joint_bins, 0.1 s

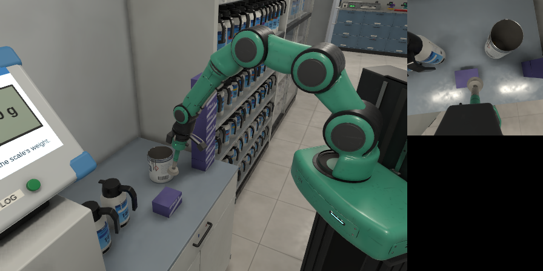R joints 53 40 28 76 0 21 -6, 389 -432 157, 15 -20 -97, -73 -68 2, 40. Torso joints 802. Camera 563 440 816, -28 -82 -49, -95 31 1

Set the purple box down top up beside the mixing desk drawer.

128 127 128 129 128 128 128 255 128
